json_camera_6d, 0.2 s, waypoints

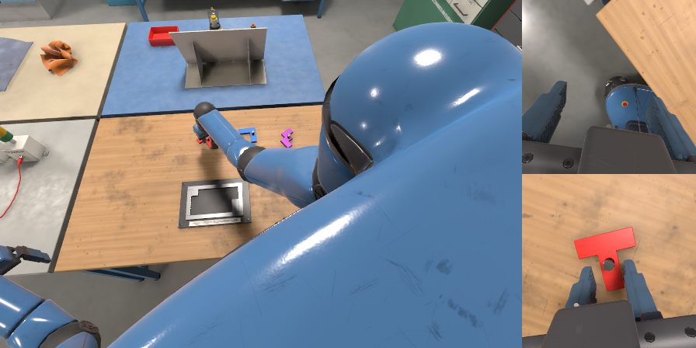R -227 -157 1021, -18 21 96, 83 -49 26, 35. L -622 260 629, 0 47 88, 71 -62 33, 94. Base. Head -45 62. Camera 877, 0 -47 -88
{"right": {"position": [-0.227, -0.157, 1.021], "rotation": [-0.531, -0.842, 0.090, 0.828, -0.494, 0.264], "gripper": 0.035}, "left": {"position": [-0.622, 0.260, 0.629], "rotation": [-0.707, -0.625, 0.332, 0.707, -0.624, 0.332], "gripper": 0.094}, "base": [0.000, 0.000, 0.000], "head": [-0.785, 1.082]}

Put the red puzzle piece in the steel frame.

{"right": {"position": [-0.229, -0.153, 1.036], "rotation": [-0.534, -0.843, 0.061, 0.823, -0.502, 0.266], "gripper": 0.017}, "left": {"position": [-0.622, 0.260, 0.629], "rotation": [-0.707, -0.625, 0.332, 0.707, -0.624, 0.332], "gripper": 0.094}, "base": [0.000, 0.000, 0.000], "head": [-0.784, 1.082]}
